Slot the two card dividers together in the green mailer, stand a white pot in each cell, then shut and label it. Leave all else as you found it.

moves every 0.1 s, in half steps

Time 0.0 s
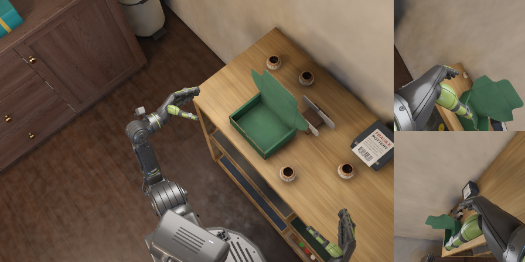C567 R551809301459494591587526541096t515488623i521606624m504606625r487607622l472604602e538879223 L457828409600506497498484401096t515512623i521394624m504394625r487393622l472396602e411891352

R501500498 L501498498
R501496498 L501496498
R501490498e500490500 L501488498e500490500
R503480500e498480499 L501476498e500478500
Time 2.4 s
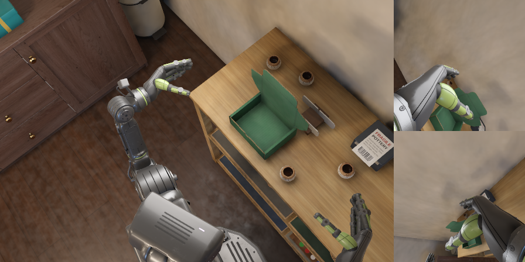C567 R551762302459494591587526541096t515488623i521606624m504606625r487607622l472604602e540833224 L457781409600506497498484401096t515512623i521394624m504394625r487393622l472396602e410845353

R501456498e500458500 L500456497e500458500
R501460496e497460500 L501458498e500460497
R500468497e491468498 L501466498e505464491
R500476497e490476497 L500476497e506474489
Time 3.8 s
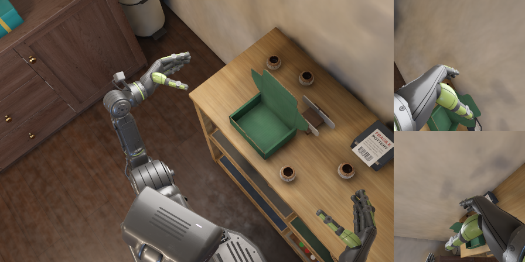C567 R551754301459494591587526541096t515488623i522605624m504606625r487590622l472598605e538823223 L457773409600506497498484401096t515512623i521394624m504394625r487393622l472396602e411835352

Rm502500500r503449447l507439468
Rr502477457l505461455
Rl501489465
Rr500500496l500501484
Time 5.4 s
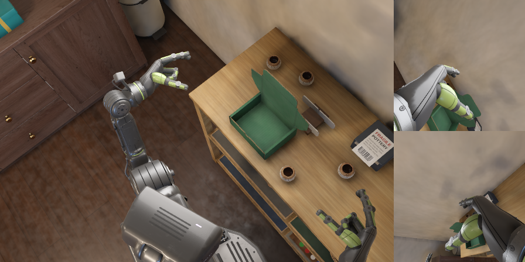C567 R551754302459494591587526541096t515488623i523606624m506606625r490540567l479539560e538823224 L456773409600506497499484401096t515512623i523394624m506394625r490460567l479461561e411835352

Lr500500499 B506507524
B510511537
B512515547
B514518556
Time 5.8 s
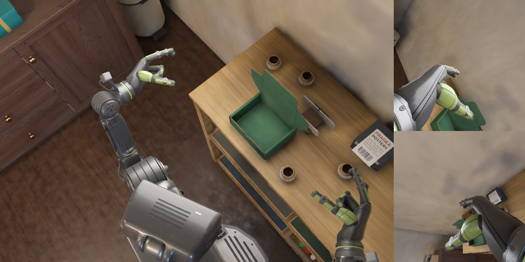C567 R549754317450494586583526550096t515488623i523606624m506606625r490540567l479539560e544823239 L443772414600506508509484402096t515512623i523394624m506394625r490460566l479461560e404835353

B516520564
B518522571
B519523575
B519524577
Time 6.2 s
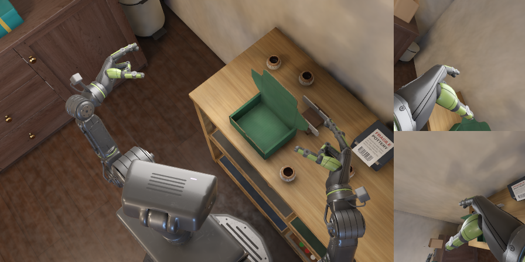C567 R539754348433494574571526566096t515488623i523606624m506606625r490540567l479539560e551823270 L416773422596506528529484406096t515512623i523394624m506394625r490460566l479461560e390835353

B519524578
B518524576
B518523571
B517521566
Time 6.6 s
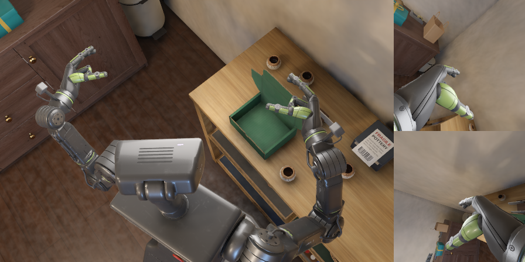C567 R521754380418494557554526580096t515488623i523606624m506606625r490540567l479539560e550823306 L384773423587506549549484415096t515512623i523394624m506394625r490460566l479461560e374835350

B515518559
B512515550
B510512540
B507508528
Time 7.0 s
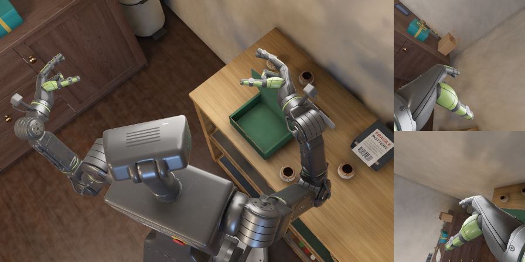C567 R505754398410494543540526588096t515488623i523606624m506606625r490540567l479539560e545823329 L363773420578506562562484423096t515512623i523394624m506394625r490460566l479461560e365835346

B504505516
hold
hold
L503498497
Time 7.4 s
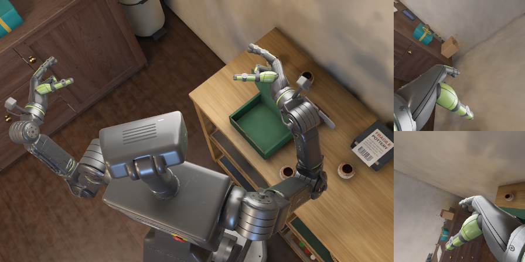C567 R501754401409494541538526589096t515488623i523606624m506606625r490540567l479539560e543823334 L359773418576506564564484425096t515512623i523394624m506394625r490460566l479461560e363835345

hold
hold
R508506509486502501500t500503501i501496501m500496500 L512504502506504505500t500497501i501504501m500503500
R516516518471504505500t500512501i500485501m500488500 L525508505511510512500t500488501i500515501m500512500
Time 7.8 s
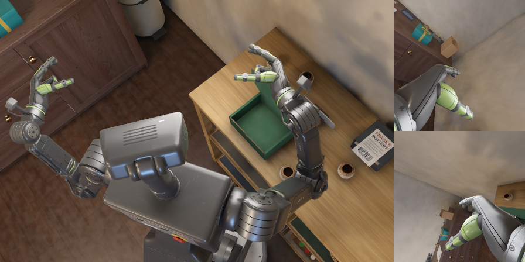C567 R502754402409495542538530587096t515488623i523604625m506605625r490540567l479539560e544822334 L360773419577506564564486424096t515512623i523396625m506394625r490460566l479461560e364836345

R527522527457508506500m500488500 L539512509515514517500
R534528531447510506500t500513500i500489500m500488500 L546516509518518519500t500487500i500511500m500512500
R542532531440514508500t500511500i500489500m500488500 L552518509520520519500t500489500i500511500m500512500
R543534530438518509500t500513500i500488500m500488500e547434515 L551518510522520520500t500487500i500512500m500512500
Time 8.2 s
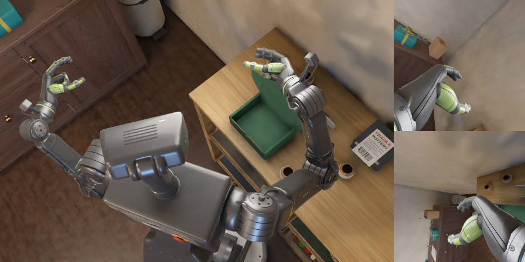C567 R509761409412507548542562567069t515504624i523587626m506590625r490540567l479539560e551812339 L369777420583509554554504416070t515496624i523413626m506410625r490460566l479461560e372839345

R544534525438522509500t500514500i500489500m500488500e563424495 L549518509521520522500t500486500i500511500m500512500
R549534519440524511500t500511500i500488500m500488500e567418484 L549518509521518522500t500489500i500512500m501512500
R553536514443528513500t500510500i500488500m500488500e558422480 L551518507521518522500t500490500i500512500m501512500
R555540511443532513500t500509500i500487500m500488500e546428481 L549518509521520522500t500491500i500513500m500512500
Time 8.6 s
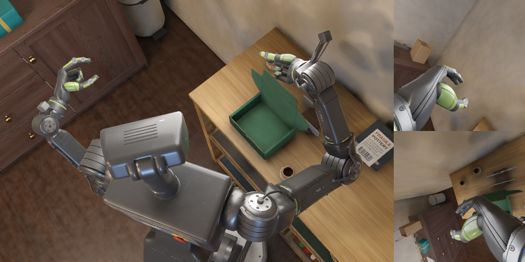C567 R519770414420524556543587525039t515519624i523572626m506574625r490540567l479539560e564796337 L381782423588516544539526412040t515481624i523428626m507426625r490460566l479461560e380842346

R555540506445534514500t500509500i500494500m500488500e538430482 L549516509521520522500t500491500i500506500m500512500
R554540503446536516500t500510500i500495500m500495500e531440481 L549518509521520522500t500490500i500505500m500505500
R554542500449538515500t500503500m500496500e521452486 L549518509521520522500t500497500m500505500
R554542497451540517500t500504500e517454488 L549518509522520520500t500496500m500502500
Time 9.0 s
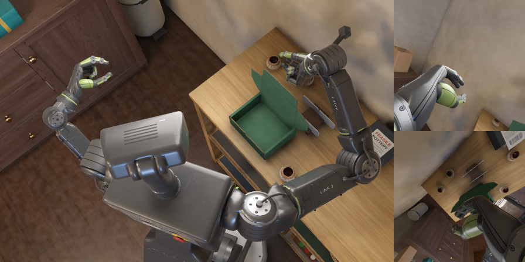C567 R532780416433539563532592477020t515529625i523564626m506564626r490540567l479539560e571783333 L392786425591525534520545413020t515471625i523436626m507436626r490460566l479461560e384842348

R552544493453542516500t500503499i500497499m500497499r500500499l500500499e513462490 L549518509522520520500t500497499i500503499m500503499l500500499
R550546492453544516500t501510497i500494498m500494498r500500497l500500498e506474499 L549518509522520523500t501490497i500506498m500506498r500500497l500500498
R546550491453544513500t500501500i501500500m501500500r500500499l500501500e503480503 L549516509522518523500t500499500i501500500m499500500r500500499l500499500e493498505
R544552490454546512500i500502501m500502501r500500501l500500501e502480504 L549516509521518522500i500498501m500498501r500500501l500500501e480496499
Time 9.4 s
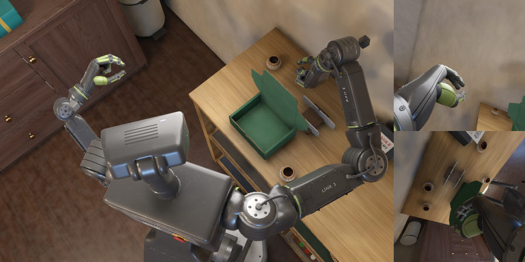C567 R543791415448555565507579439009t516535623i524559624m506560624r490540565l479539559e573776332 L403791427590535525499561420010t516465623i524441624m506441624r490460565l479461559e386843351

R541554487454548512500i500503501m500503501l500500501e500486503 L549518509521520522500i500497501m500497501l500500501e483496505
R537556483456548510500 L549518509521520522500r500500501
R532560482455548508500e494500513 L549516509521518522500
R529564483455548505500e494494513 L549518509521518522500
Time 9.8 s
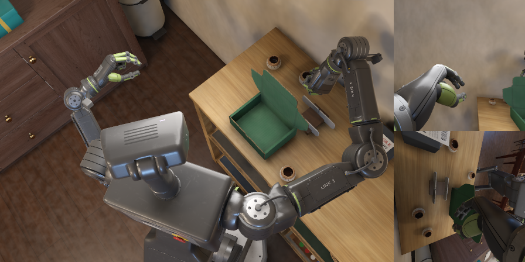C567 R552805412466573559476553419016t515531624i524562625m506562625r490540566l478539560e573775334 L414795429586547519477570432016t515469624i524438625m506438625r490460566l479461560e383842353

R527562483456548500500 L551518507522520520500
R524564480454548496500 L551516507522520520500
R520566478455548492500 L552516509521520522500
R519564477456546488500 L549518509521518522500
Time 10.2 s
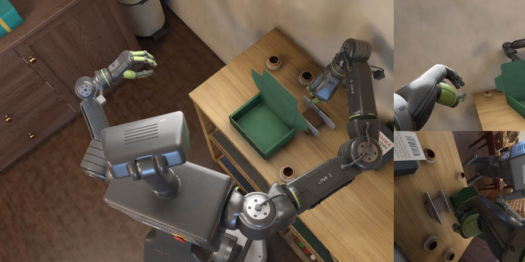C567 R559820408485591539446526420016t515531624i524562625m506562625r490540566l478539560e570776338 L425800431580558514456574449016t515469624i524438625m506438625r490460566l479461560e384840359

R519560477459546484500 L551516507521518522500
R518556478461544481500 L551516507521520522500
R516554480470536483500 L551516507521520522500
R513550484477526487500 L551518507522520520500
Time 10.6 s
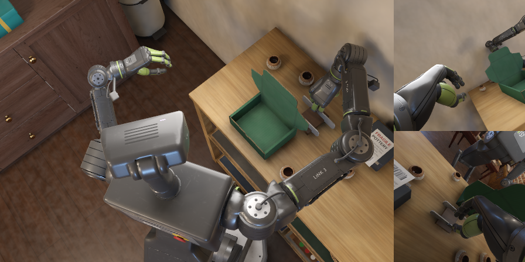C567 R564833403505599513425513435016t515531624i524562625m506562625r490540566l478539560e566780342 L436805434571569513437571469016t515469624i524438625m506438625r490460566l479461560e384838366

R508544491489514491500 L551518507522520520500
R501536496 L551516507521518522500e515488535
R500520497 L552516506521518522500
R498504499500498500500 L552516506520520519500
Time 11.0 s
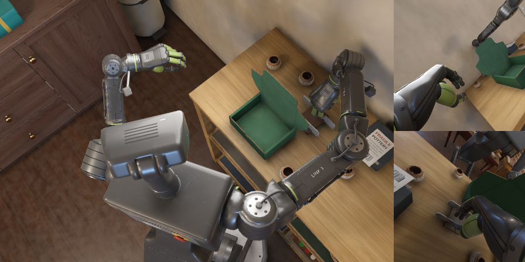C567 R565841401510599508421512440016t515531624i524562625m506562625r490540566l478539560e565782344 L447809436561577515423563490016t515469624i524438625m506438625r490460566l479461560e386836374

L549516506520518519500
R498498499500500500500 L545516505518516519500
L535512505514514514500
L523506503511510509500
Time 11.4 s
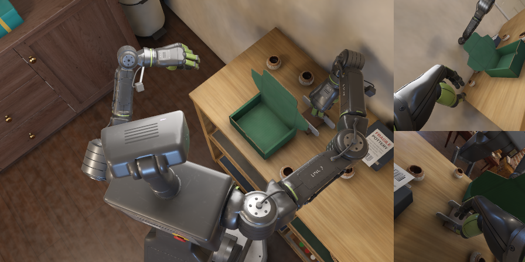C567 R565842402510599507421512439016t515531624i524562625m506562625r490540566l478539560e564783344 L457813438553583518415552508016t515469624i524438625m506438625r490460566l479461560e389833380

L511502499506504505500
hold
hold
hold
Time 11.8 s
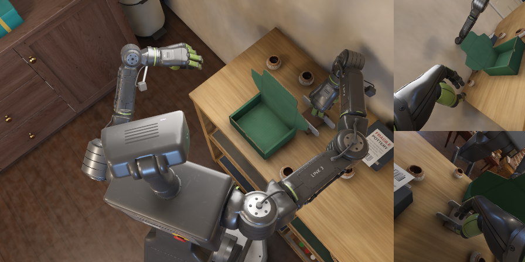C567 R565842401510599508421512439016t515531624i524562625m506562625r490540566l478539560e565783344 L458814438551584520414550511016t515469624i524438625m506438625r490460566l479461560e389832381

hold
hold
R498496496 L498496499
R497494495
hold
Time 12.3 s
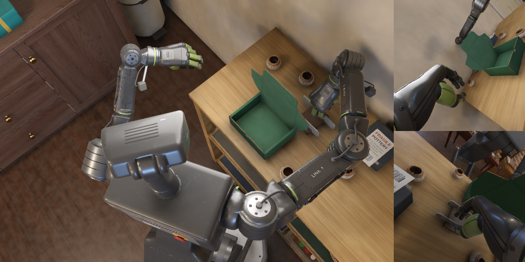C567 R565841401510599508421512439016t515531624i524562625m506562625r490540566l478539560e565782343 L458814438551584520414550511016t515469624i524438625m506438625r490460566l479461560e389832381

hold
hold
R497518495
R495536493
R495542493 L500498497
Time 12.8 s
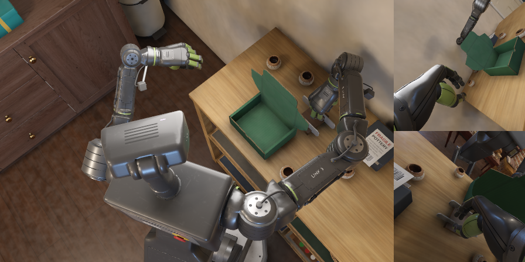C567 R565845401510599507421512439016t515531624i524562625m506562625r490540566l478539560e565784343 L458814438551584520414550511016t515469624i524438625m506438625r490460566l479461560e389832381

R497534497
R497520497
hold
hold
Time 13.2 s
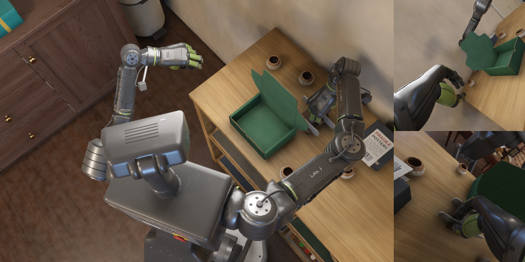C567 R564851400509599507421512439016t515531624i524562625m506562625r490540566l478539560e564787344 L458814438551584520414550511016t515469624i524438625m506438625r490460566l479461560e389832381

hold
hold
Rt500505500i500495500m500495500
hold
Rt500505500i500494500m500495500
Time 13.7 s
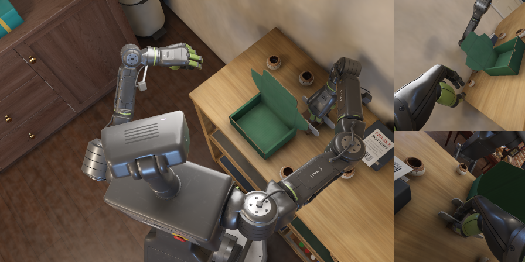C567 R564850400509599508421512439008t515535624i524558626m506558625r490540566l478539560e564786344 L458814438551584520414550511016t515469624i524438625m506438625r490460566l479461560e389832381

Rt500505500i500494500m500495500
Rt500504500i500494500m500495500
Rt500504500i500495500m500495500
Rt500501499i500498499m500499499
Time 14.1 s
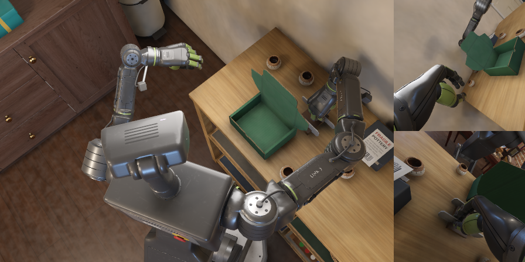C567 R564850400509599508421512439001t515538625i524553626m506553626r490540566l478539560e564786344 L458814438551584520414550511016t515469624i524438625m506438625r490460566l479461560e389832381

Rt501508497i499496498m500498498r500500499l501500499
Rt501515495i498494497m500495497r500500497l501500497
Rt502518493i498492496m499493496
Rr500500497l501500497
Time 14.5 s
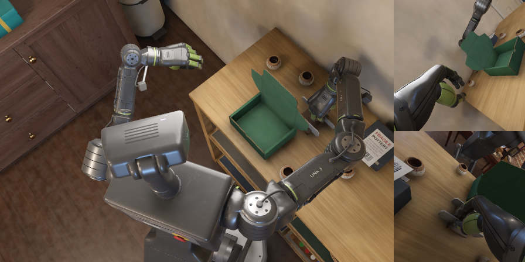C567 R564850400509599508421512439000t515540624i524553625m506553625r490540564l479539557e564786344 L458814438551584520414550511016t515469624i524438625m506438625r490460566l479461560e389832381

Ri498491497m499492497r500500497l501500497
hold
Rr500500497l500500498
R500494497m500493496r500500497l500500498
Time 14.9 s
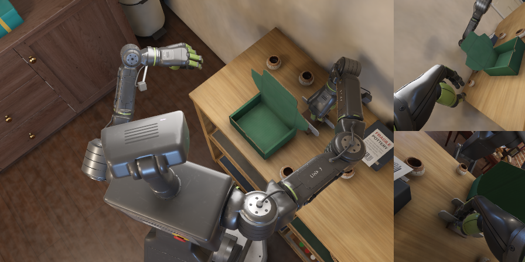C567 R564850400509599508421512439000t515540624i524553626m506553625r490540560l479539554e564786344 L458814438551584520414550511016t515469624i524438625m506438625r490460566l479461560e389832381

R500480497
R498464499i497491496r500501497l500501498
R498458499
R498462499
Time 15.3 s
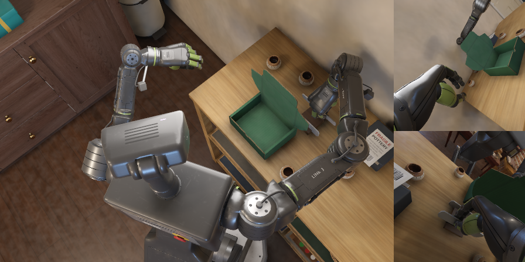C567 R564844400510599508421512439000t515540624i524552625m507553625r490541557l479540552e565784343 L458814438551584520414550511016t515469624i524438625m506438625r490460566l479461560e389832381

R498476499
R498490499r499501499l500501499
hold
hold
R501480493500494500500t502516494r500502499l500501500
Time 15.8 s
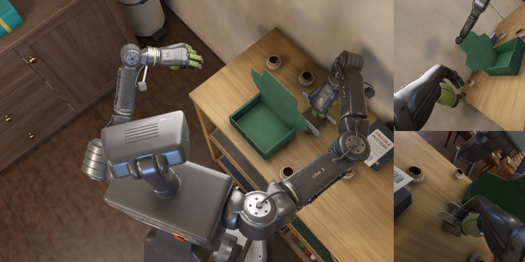C567 R564842400510599508421512439000t515540624i524552625m507553625r490542556l478541551e565783343 L458814438551584520414550511016t515469624i524438625m506438625r490460566l479461560e389832381

R506464487500488500500
R513466477500478500500
R518476468500470500500e514476489
R522478464499464502500e517462483
